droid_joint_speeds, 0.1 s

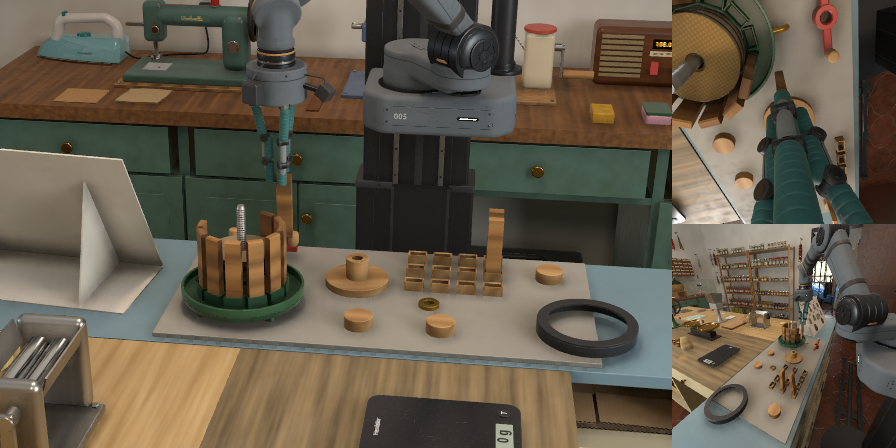R joints -35 84 34 87 -19 70 -8, 454 -214 205, 0 1 -100, -87 -49 0, 14. Torso joints 853. Camera 2239 97 894, -91 -11 -40, -12 99 1

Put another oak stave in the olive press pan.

[0.34, -0.26, 0.46, -0.62, -0.06, 0.19, -0.14, 0.93, 0.001]
